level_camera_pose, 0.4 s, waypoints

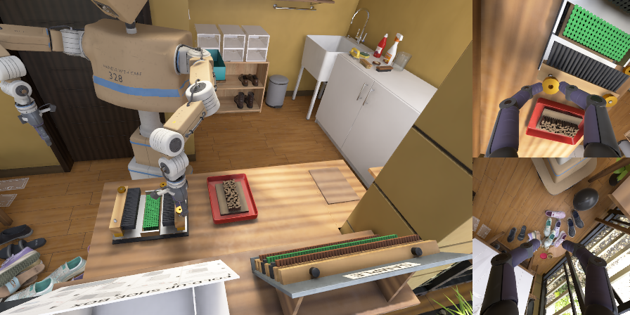R -745 704 800, 0 100 0, 75 0 -67, 36, tips 0 -27 146, 0 26 146. L -143 752 524, 1 100 0, -57 0 82, 23, tips 0 19 145, 0 -20 146. Base. Camera 1689, 6 68 73, 100 -8 0
R314676450500600500575500433036t500500500i500500500 L464688381501600500443500582023t500500500i500500500 B500500500

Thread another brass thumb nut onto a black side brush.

L463690380500600500441500581008t500488496i500518494
